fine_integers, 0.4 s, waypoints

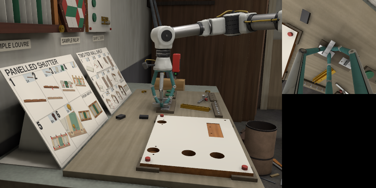R 476 -554 49, 0 0 -100, -45 -89 0, 19, tips 0 -19 201, 13 8 200, -12 7 200. Base. Camera 890 503 360, -28 -93 -23, -96 29 1
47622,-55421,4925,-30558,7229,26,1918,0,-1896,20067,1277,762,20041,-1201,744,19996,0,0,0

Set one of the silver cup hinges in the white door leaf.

48671,-53203,8502,-30559,7227,21,434,0,-1040,19841,873,30,19844,-843,121,19801,12,-3,0
